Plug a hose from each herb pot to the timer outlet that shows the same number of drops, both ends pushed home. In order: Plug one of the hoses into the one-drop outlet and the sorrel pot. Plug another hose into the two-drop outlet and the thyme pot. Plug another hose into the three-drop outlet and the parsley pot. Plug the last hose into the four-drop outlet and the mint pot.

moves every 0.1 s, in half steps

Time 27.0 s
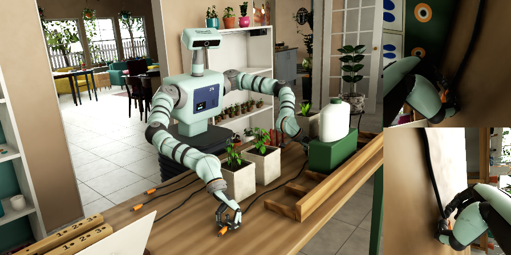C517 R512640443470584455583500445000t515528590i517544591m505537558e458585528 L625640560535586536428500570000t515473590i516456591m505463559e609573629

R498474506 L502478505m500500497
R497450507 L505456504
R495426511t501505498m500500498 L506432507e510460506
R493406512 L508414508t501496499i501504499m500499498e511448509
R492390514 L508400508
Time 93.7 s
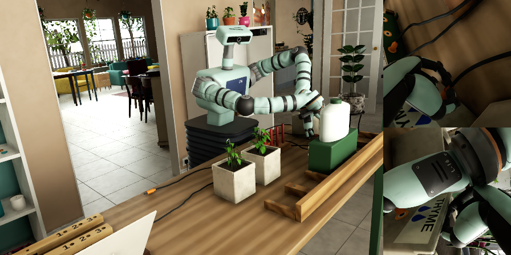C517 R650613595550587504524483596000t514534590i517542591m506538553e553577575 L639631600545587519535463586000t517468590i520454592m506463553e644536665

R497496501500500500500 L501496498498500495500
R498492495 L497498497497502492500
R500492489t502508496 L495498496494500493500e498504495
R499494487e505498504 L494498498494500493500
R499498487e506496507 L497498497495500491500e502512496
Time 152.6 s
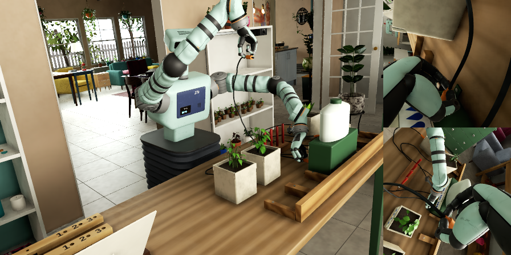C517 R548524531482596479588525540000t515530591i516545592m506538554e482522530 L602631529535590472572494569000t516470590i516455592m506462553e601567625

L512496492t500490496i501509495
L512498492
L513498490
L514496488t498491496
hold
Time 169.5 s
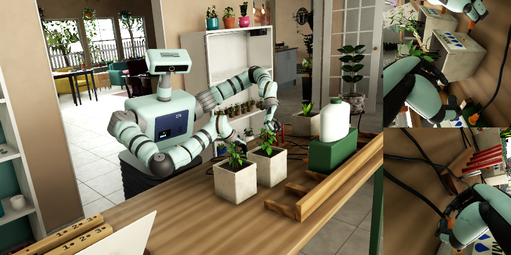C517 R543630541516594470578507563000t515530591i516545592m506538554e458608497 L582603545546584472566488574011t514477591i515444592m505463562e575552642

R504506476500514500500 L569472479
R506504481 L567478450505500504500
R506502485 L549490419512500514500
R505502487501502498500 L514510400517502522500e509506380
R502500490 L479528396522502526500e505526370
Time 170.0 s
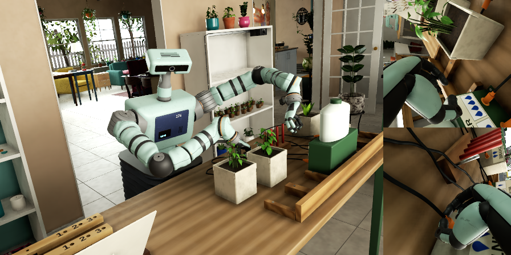C517 R546631536514594469582507557000t515530591i516545592m506538554e457608496 L597600529537591479568489572011t514477591i515444592m505463562e577551621

Re530492521 L455540401525502528500e500558374
L443552409526504530500e493584382
R497502501 L438564420526504532500e482594386
L435572432526502532500e470602396
L436576451524502530500e463600413
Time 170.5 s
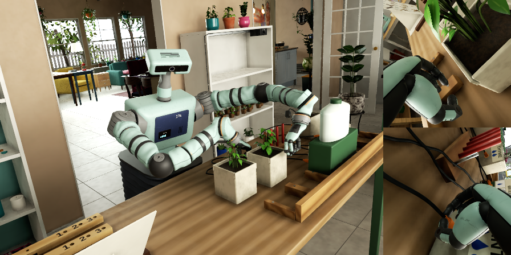C517 R546631536514594469582507557000t515530591i516545592m506538554e458608496 L582614506507600502573493568011t514477591i515444592m505463562e571569585

L444580474522502526500e462588434
L461568499516502520500e478570469
L476550516510500513500e503552503
L485530520506500507500e514534523
L486512518e522522526
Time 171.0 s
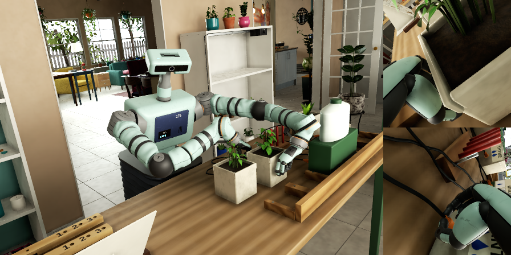C517 R546631536514594469582507557000t515530591i516545592m506538554e458608496 L573630505490598516575497566011t514477591i515444592m505463562e566585576

R496500498
L494500504
hold
hold
hold
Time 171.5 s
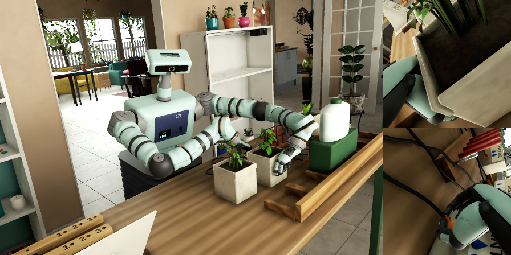C517 R546631536514594469582506557000t515530591i516545592m506538554e458608496 L572631506490598516575497566011t514477591i515444592m505463562e567585578

hold
R496502498 L493502501
R494504498
hold
L496502500
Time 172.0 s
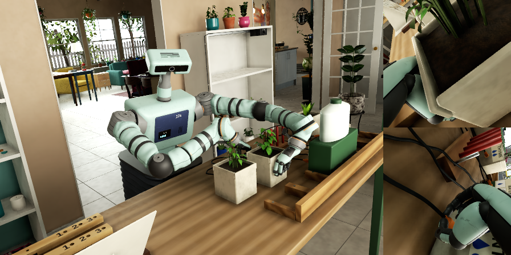C517 R546632536514594469582506557000t515530591i516545592m506538554e457608496 L572631506490598516575497566011t514477591i515444592m505463562e568586578

hold
hold
R499500497500494500500
R502500496502488501500 L495500502
R502500494502486501500
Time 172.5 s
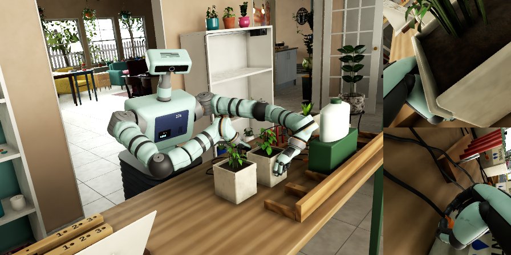C517 R546631536515594470579507561000t515530591i516545592m506538554e457608496 L572631506490598516575497566011t514477591i515444592m505463562e567586578

R502500494502486501500t500506497i501495497 L495502502
R504500491t500507497i501494497m500500499 L493502501e505518513
R505500487t500508496i501493496 L492502503e507520514
R504502486t500509496i501492496 Le507516514
R501502487i501492495 L492504503t502500500i500501500
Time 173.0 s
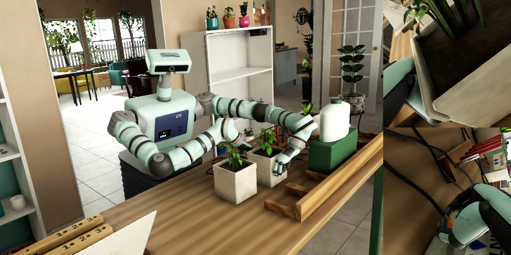C517 R548631534516595472575507566000t516530590i516545591m506538553e458608496 L571631506490598516575497566011t513477591i514444591m505463562e567587579

R502500486t500510496 L490504504
R502500484 Le510518517
Lt503500500
L489504506
Lt504500500
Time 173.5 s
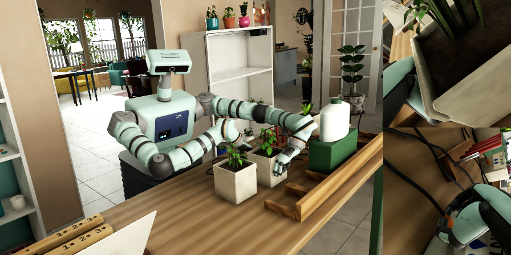C517 R548631534517595472575506566000t516531590i516545591m506538553e458608496 L571631506489598517575497567011t513477590i514444592m505463562e568589578

hold
hold
R502500486 L491504507t505500500i500502500
R505500483
R505500483
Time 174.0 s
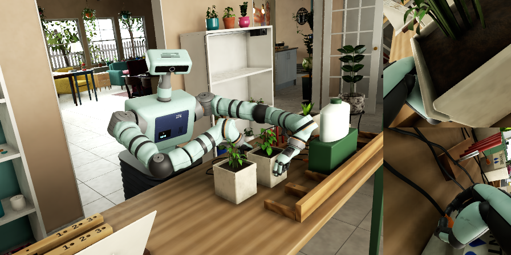C517 R548631533517595472575506566000t516530590i516545591m506538553e458608496 L571631506489598517575497566011t513477590i514444592m505463562e568589579

R504500486
R504502484 Lt506499500
R505500483
hold
R504498484 Lt507499500
hold
R506500485
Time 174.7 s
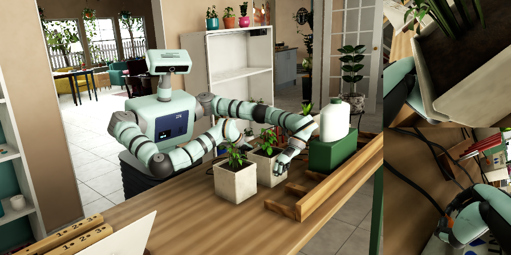C517 R549631533517595472575506566000t516531590i516545591m506538553e458608496 L571631506489598517575497566011t513477590i514444592m505463562e567589578

R504502484 Lt508499500i500503500
R501504481
R500502480 Lt509499500
hold
R502500484
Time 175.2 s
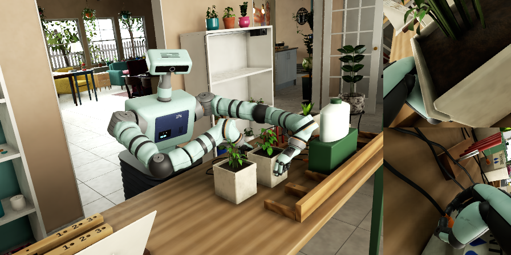C517 R549632532517595472575506566000t516531590i516545590m506538553e458608496 L572631506489598516575497567011t513477591i514444592m505463562e567588578

hold
R504500484 Lt510498499i501503499
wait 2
R500500489t500509496i501492497 L490504502
R498502495t499505498i500497499m500499502 L494502500
R496502498t498497500i499506501m499500505 L496502498i500502499
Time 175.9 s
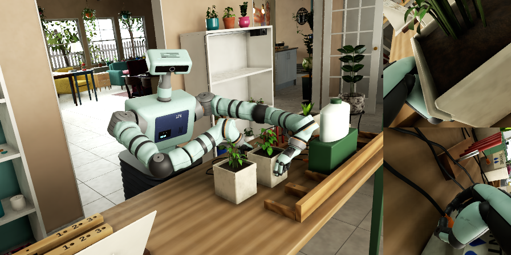C517 R548631533517594471575507566000t516530590i516545591m506538553e458608496 L572631506489598516575497566011t515478590i515446591m505463562e567588577

R496502500500500500500t498491501i498512501m499499509 L496500498t509497499i500501499
R495502502t498490501i498513501 L496500500i499499500
R494498504t498490501 L496496500499500497500i500498501
R491486505t499496500i499504500 L498484495497500497500t503498500e496504498
R488474508 L505474489494500493500e494498493
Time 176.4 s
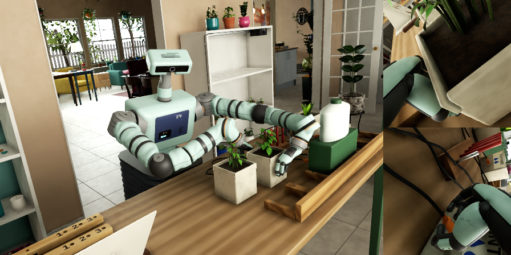C517 R548630533517594471575507566016t514520591i514559592m505537562e458607496 L573630504491598515575497566009t522475590i515445592m505463562e565588576

R485468511 L513466490493498491500t495501501e499486502
R483464510i500499500 L519456495490498487500t493502500
R474458515 L530446510484498480500t493502500
R466452520 L538438529480498474500
R455442525499500497500t501501500 L542438544478498474500
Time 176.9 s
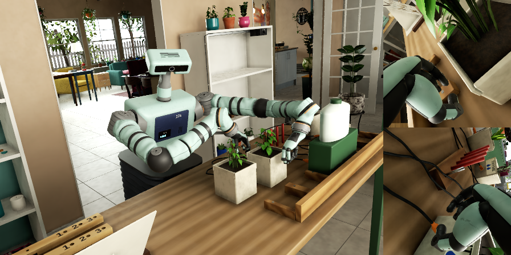C517 R542619537517594471575507566015t513520591i514558592m505537562e457600493 L581617505506600503573493568010t516477590i515445592m505463562e571582583

R445436527 L543442553478496474500t499500500
R440434520499498497500 L542450561480496474500
R436434514e512446498 L539456568480498474500
R430434507e507442499 L532462574480498474500
R428432502500500500500e500436496 L524466577481498477500
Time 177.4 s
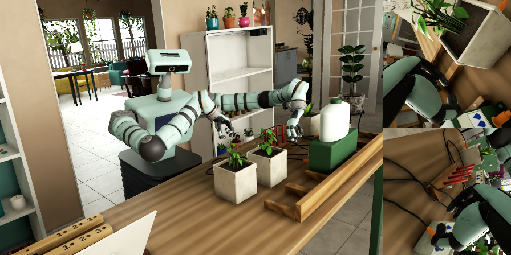C517 R526601542520593470575506566014t514521591i514558592m505537562e452587487 L594603522531594484569490572010t515477590i515445592m505463562e581579609

R426432500499500497500e495432496 L505466582482498480500
R425434499e493434497 L482464584486498481500
R430440497500498500500 L461464579492500488500
R439448496 L446462573496502494500
R456462497 L437462567499502502500
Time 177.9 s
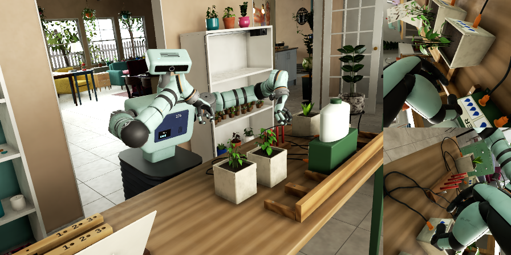C517 R508584543522592469574505567014t514521591i514558592m505537562e440572482 L589592545546585473566488574010t515477590i515445592m505463562e581572638

R471474497500500500500 L434464565503504508500
R484488498 L433466563506506511500
L431464560509508515500
R496500498 L430462559510508517500
L430462559508508516500
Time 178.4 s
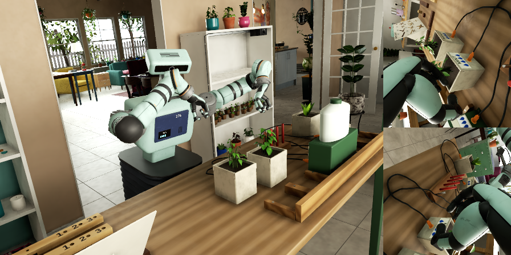C517 R505581542521592468574506567014t514521591i514558592m505537562e437569481 L572583564537589474570491571010t515477590i515445592m505463562e573561655

L435464553508506516500e435444573
L443468543509506515500
L459476531506506511500
L473484519505504509500e469490537
L484490506e484502524
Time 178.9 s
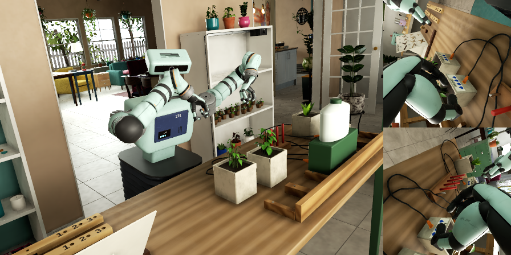C517 R505580542521592468574506567014t514521591i514558592m505537562e437569481 L559576577528593477574494567010t515477590i515445592m505463562e563553666

L491496496
hold
hold
hold
hold
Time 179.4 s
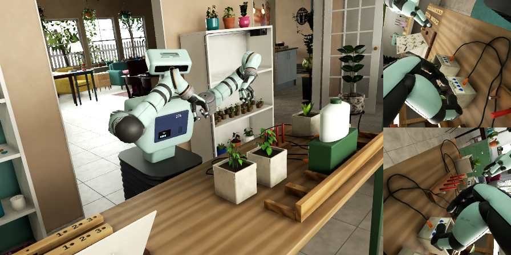C517 R505580542521592468574506567014t514521591i514558592m505537562e437568481 L559575577527594477574495567010t515477590i515445592m505463562e563554666

hold
hold
hold
hold
hold
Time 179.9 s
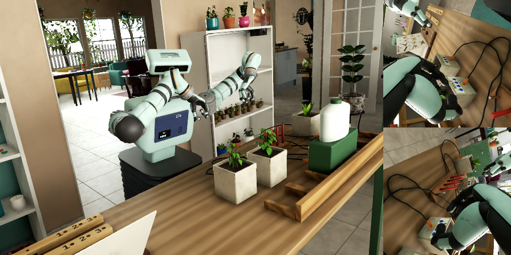C517 R505580542521592468574506567014t514521591i514558592m505537562e437568481 L559575577527594478574495567010t515477590i515445592m505463562e563554666

hold
hold
hold
hold
hold
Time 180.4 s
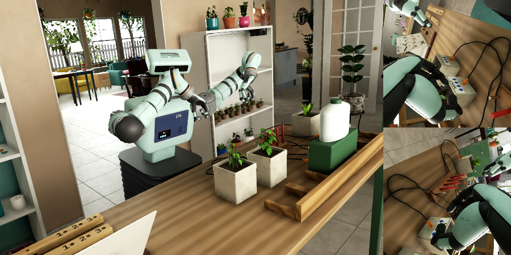C517 R505580542521592468574506567014t514521591i514558592m505537562e437568481 L559575577527594478574495567010t515477590i515445592m505463562e563554666

done
